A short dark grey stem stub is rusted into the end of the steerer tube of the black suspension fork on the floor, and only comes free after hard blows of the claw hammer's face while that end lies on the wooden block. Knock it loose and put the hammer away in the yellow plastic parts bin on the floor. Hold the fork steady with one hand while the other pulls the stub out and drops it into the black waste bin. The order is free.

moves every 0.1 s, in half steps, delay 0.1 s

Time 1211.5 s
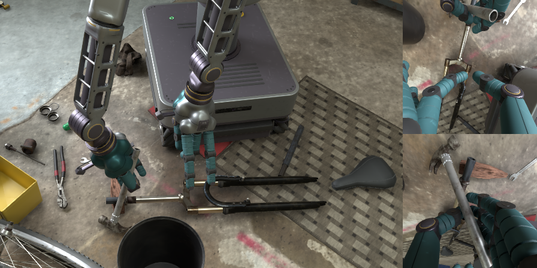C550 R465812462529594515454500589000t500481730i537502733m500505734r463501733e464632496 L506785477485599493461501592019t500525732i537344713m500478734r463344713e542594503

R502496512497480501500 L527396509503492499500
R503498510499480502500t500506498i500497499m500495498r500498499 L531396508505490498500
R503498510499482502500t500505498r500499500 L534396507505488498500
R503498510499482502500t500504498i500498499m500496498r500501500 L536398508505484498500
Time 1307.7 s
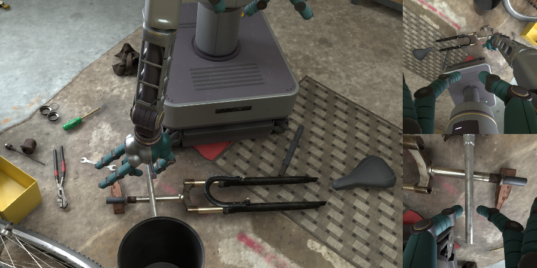C550 R477821476497599513403500477033t500468732i537660711m500529734r463665706e491627490 L532648478500600500400500506044t500538732i537336707m500465734r463336706e585475526

Rt500506500m500495500
Rm500495500
Rt500501500m500495500
Rm500495500
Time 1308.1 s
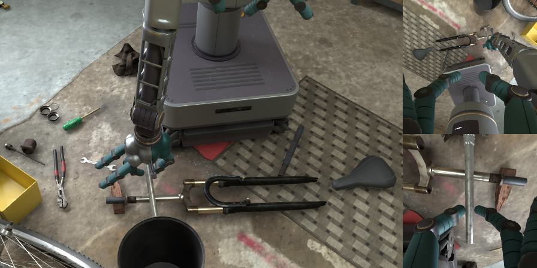C550 R477821476497599513403500477022t500474732i537659711m500524734r463665706e491627490 L532648478500600500400500506044t500538732i537336707m500465734r463336706e585475526

Rt500502499m500499499
Rt500509497i500503498m500490496r500497503
Rt500516494i500498502m500480491r500492507
Rt500520492i500492506m500473488r500488510
Ri500490508m500473488r500486511
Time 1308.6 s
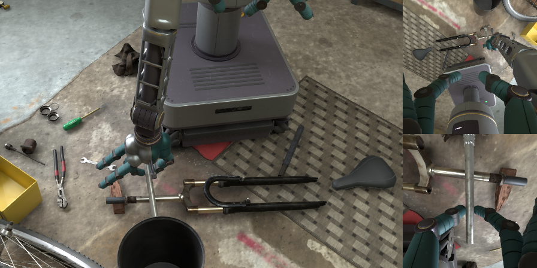C550 R477821476497599513403500477017t500476731i537659711m500521734r463659712e491627490 L532648478500600500400500506044t500538732i537336707m500465734r463336706e585475526

Ri500490508m500473488r500490508
Ri500490507r500494504
Ri500490507r500498501
Ri500494504r500498501
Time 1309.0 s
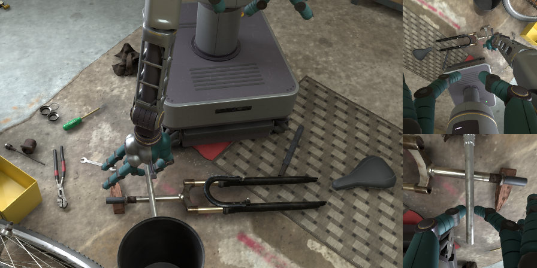C550 R477821476497599513403500477016t500477731i537646722m500521734r463644723e491627490 L532648478500600500400500506044t500538732i537336707m500465734r463336706e585475526

R500494500i500493504r500495503
R501490498r500494504
R500484494502500501500
R503476488504500500500i500495503r500496502
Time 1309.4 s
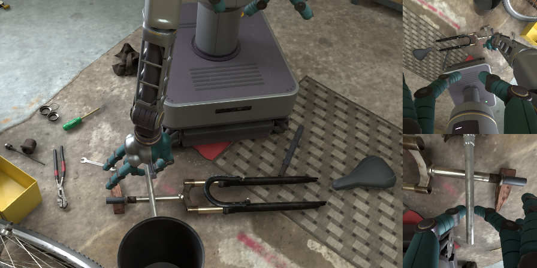C550 R477820475497599513403500477016t500477731i537637727m500521734r463639726e491627490 L532648478500600500400500506044t500538732i537336707m500465734r463336706e585475526

R504470484506500500500i500494503r500499500e507490492
R505462478507500503500e508486490
R507456473509500504500r500497502e506484490
R506452464508500501500i500497501r500495503e503480488
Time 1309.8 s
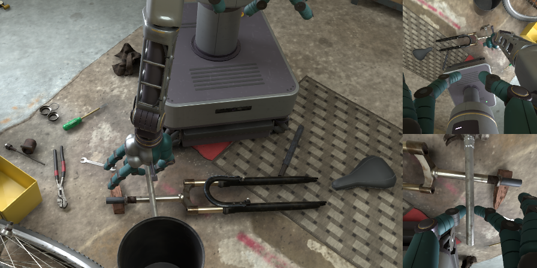C550 R478815472496598518403500477016t500477731i537631730m500521734r463637727e493623487 L532648478500600500400500506044t500538732i537336707m500465734r463336706e585475526

R507450462506500500500e503480486
R510452461506500500500i500496501r500499500e500482489
R511452457506500502500i500496501r500499500e497484492
R512458455
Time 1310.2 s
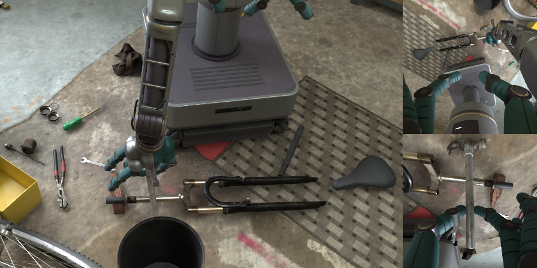C550 R479806464495597523403500477016t500477731i537627731m500521734r463632730e494618484 L532648478500600500400500506044t500538732i537336707m500465734r463336706e585475527

R509460452i500498501r500497501
R510464454496500498500
R509468456r500496501
R511472461494500498500r500496502
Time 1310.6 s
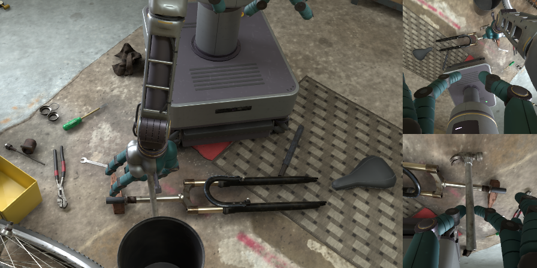C550 R482799455494597523403500477016t500477731i537625732m500521734r463629730e494614482 L532648478500600500400500506044t500538732i537336707m500465734r463336706e585475526

R509476463r500496502
R508480471496500498500
R506486481
R502490490
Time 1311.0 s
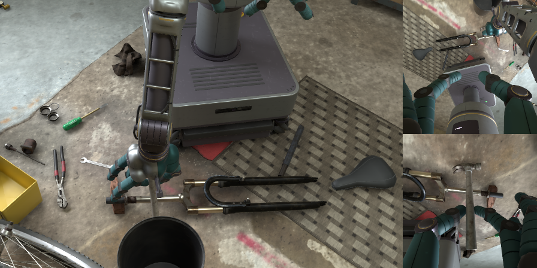C550 R483795448495598521403500477015t500477731i537625732m500520734r463625732e494612482 L532648478500600500400500506044t500538732i537336707m500465734r463336706e585475526

hold
hold
hold
R505482483496502498500
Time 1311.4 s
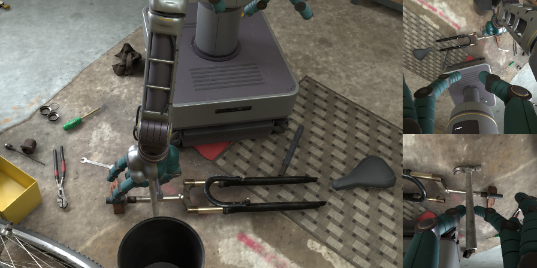C550 R483795447495598521403500477015t500477731i537625732m500520734r463625732e494612482 L532648478500600500400500506044t500538732i537336707m500465734r463336706e585475526

R507470466496506500500
R507454462498512499500
R504446476502516501500
R497436486506518500500
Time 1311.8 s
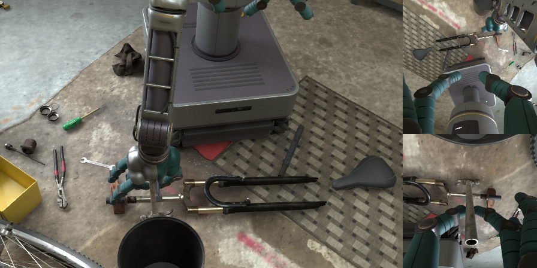C550 R484790441497598520402500483014t500477731i537624732m500520733r463625732e494609480 L532648478500600500400500506044t500538732i537336707m500465734r463336706e585475526

R497434492508520501500
R494438498509524499500
R494444504512526498500
R493450506514526497500
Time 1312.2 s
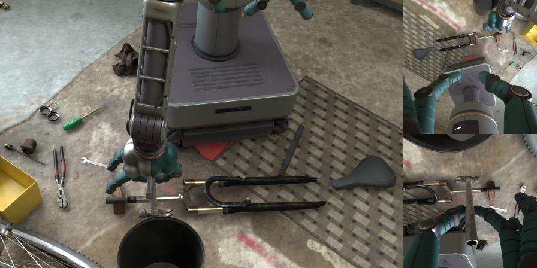C550 R484779440500597524400500498013t500478731i537624732m500519733r463625732e493600477 L532648478500600500400500506044t500538732i537336707m500465734r463336706e585475526

R494454510514528497500
R495456511514528497500
R493456512514528497500
R494456508513528495500
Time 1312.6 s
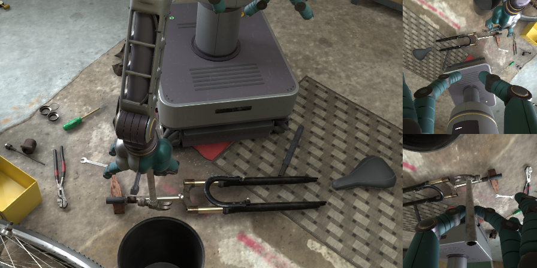C550 R483771442507594533402501518013t500478731i537624732m500519733r463625732e489596475 L532648478500600500400500506044t500538732i537336707m500465734r463336706e585475526

R494454508513528495500
R495454511513528495500
R497456512513528495500
R499454513513528495500
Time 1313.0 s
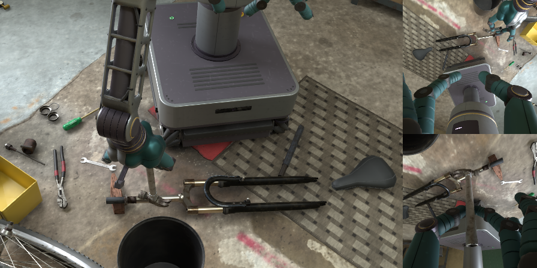C550 R482763444517591538407501538013t500478731i537624732m500519733r463625732e482593475 L532648478500600500400500506044t500538732i537336707m500465734r463336706e585475526

R500454515514526493500
R501452518513526490500
R501454518513526490500
R503454519513528490500
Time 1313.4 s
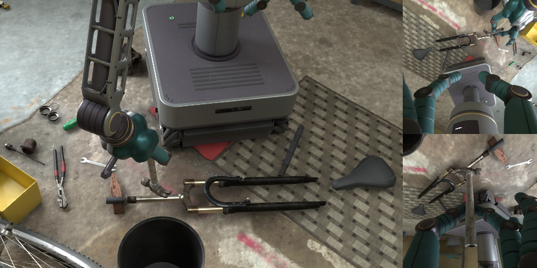C550 R483755448529586541417502555013t500478731i537624732m500519733r463625732e476589474 L532648478500600500400500506044t500538732i537336707m500465734r463336706e585475526

R505452519513526488500
R506452522512526487500
R506452522512526487500
R507452520512528486500
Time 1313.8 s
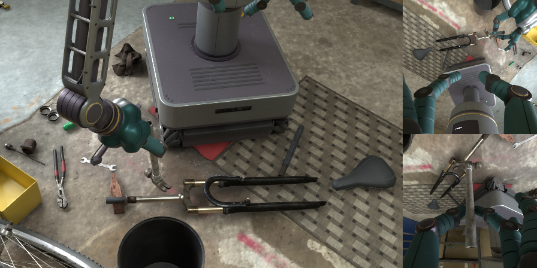C550 R484746451543581541429502570013t500478731i537624732m500519733r463625732e467583474 L532648478500600500400500506044t500538732i537336707m500465734r463336706e585475526

R506452522512526486500
R504454521512526487500
R507458520511524489500t500513495m500483492
R506470518510518491500m500485494r500499500
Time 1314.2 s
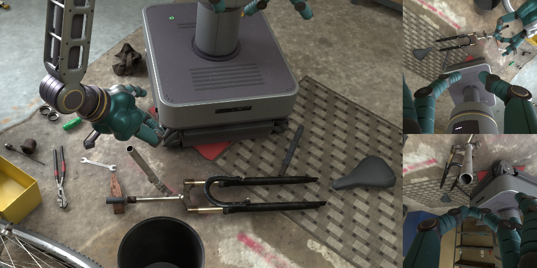C550 R486737455556574537444502583000t500485728i537624732m500508728r463625732e458577475 L532648478500600500400500506044t500538732i537336707m500465734r463336706e585475526

R504480512507512492500t500494504i500540475m500510506r500539474
R503488508504506495500t500497504m500506506
Rt500499503m500505505
R501496503501500498500t500502501m500499502
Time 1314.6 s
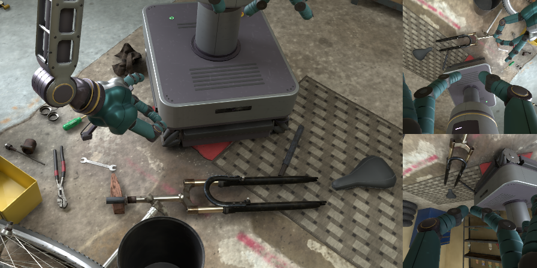C550 R487734457562570535451500587004t500482731i537659711m500514734r463658711e453575476 L532648478500600500400500506044t500538732i537336707m500465734r463336706e585475526

R500498500t500505500m500495500
Rt500505500
Rt500502500m500498499
Rt500508497i500496504m500487495r500496504
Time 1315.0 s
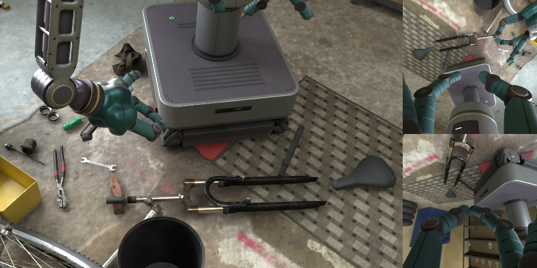C550 R487734457563569536450500587000t500486732i537664707m500511735r463663707e453576477 L532648478500600500400500506044t500538732i537336707m500465734r463336706e585475526

Rt500515493i500490508m500476489r500492507 Lt500507502i500504503m500494502r500504503
Rt500519491i500490508m500470485r500490508 Lt500525507i500516512m500475505r500516513
Ri500490508r500490508 Lt500558507i500525518m500447507r500532522
Rt500517492i500490507m500473486r500490508 Lt500570500i500532520m500443503r500535521
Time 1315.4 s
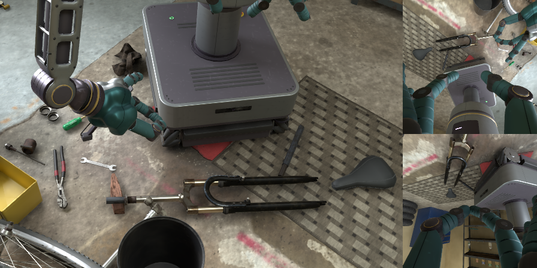C550 R487734457563569536451500587000t500487731i537654715m500509734r463655714e453576477 L532648478500600500400500506071t500550736i537345714m500451738r463345714e585475526

Rt500516491i500490507m500474486r500490507 Lt500559494i500530516m500446496r500533517
Rt500515491i500489507m500475486r500489507 Li500523510m500465492
Ri500489507r500489507 Lt500511496i500513505m500480494
Rt500514492i500489506m500476487r500489506 Lt500506497
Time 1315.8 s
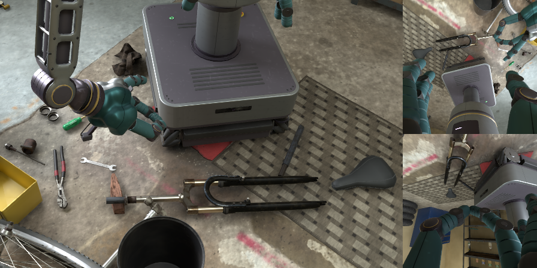C550 R487734457563569536451500587000t500486731i537643723m500508733r463643723e453576477 L532648478500600500400500506199t500615734i537379733m500388736r463381734e585475526

Rt500514492i500489506m500478487r500489506 Lt500505498
Rt500511493i500490505m500482489r500490505 Lt500501499i500503501m500501500r500502500
R497500503497494503500t500504495i500501500m500491493r500501500 L502502501500496500500t500489499i500508500m500507500r500508500
R490506504493488506500t500486500i500518489m500512500r500518489 L504508500500492500500t500488500i500513500m500512500r500512500
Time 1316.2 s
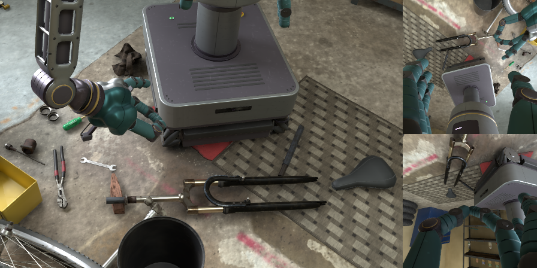C550 R486734457562570536450500587000t500486729i537630730m500508732r463630729e453576477 L532648478500600500400500506202t500617732i537384735m500385735r463384735e585475526

R484512507487480510500t500476502i500526484m500531504r500527482 L506516500500488500500t500490500i500511500m500511500r500511500
R479514509484474513500t500474503i500521486m500533505r500526482 L507522499500484500500t500493500i500511500m500511500r500511500
R476516512481470514500t500480502i500518486r500517487 L510526497498480499500i500512500m500511500r500511500
R473518513481468516500t500490501m500509500r500509492 L510530497497478501500t500495500i500511500m500511500r500510500
